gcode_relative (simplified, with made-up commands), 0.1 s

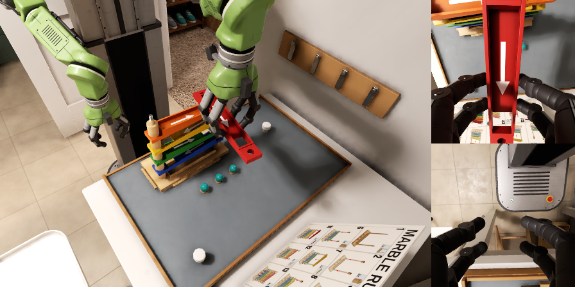R 134 -186 811, -9 0 -100, 0 100 0, 44, tips 18 -30 146, 18 30 147, -18 30 146, -18 -30 147. L 467 -14 1043, 1 0 -100, 16 99 0, 31, tips 18 22 146, 18 -24 146, -18 -24 146, -18 23 146. Base. Camera 751 -303 1446, -48 44 -76, 62 78 6

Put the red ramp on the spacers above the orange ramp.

T1 G91 G1 X0.0 Y0.0 Z0.0 A0.0 B0.0 C0.0 S43.7
T2 G91 G1 X-10.8 Y-2.1 Z5.5 A0.0 B-0.1 C-7.1 S16.0
